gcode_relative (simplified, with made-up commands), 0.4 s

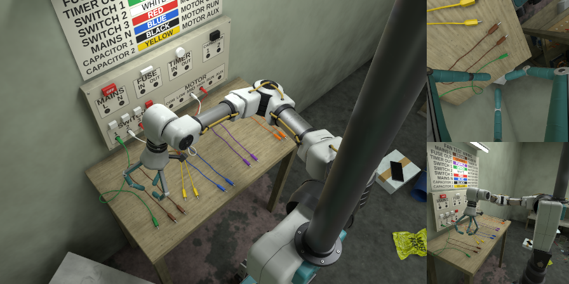R 472 121 119, -4 32 -95, -41 86 30, 33, tips 0 -23 167, 20 11 167, -20 12 168. Base. Camera -17 295 1036, 44 -41 -80, -66 -75 1

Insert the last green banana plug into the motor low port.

G91 G1 X-18.0 Y7.7 Z-16.6 A-17.4 B15.6 C-33.7 S33.7
